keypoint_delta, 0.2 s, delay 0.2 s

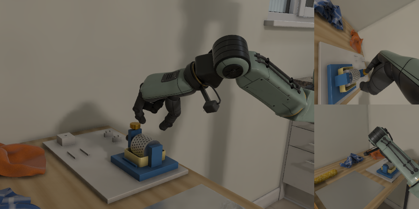R 1 244 742, -12 86 49, -97 -22 15, 20, tips 20 29 148, 20 83 150, 8 53 89, -13 48 80. Camera 378, 1 26 97, 100 -5 0

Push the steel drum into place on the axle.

R527514481469480529477485508t500500500i500500500m500500500r500500500
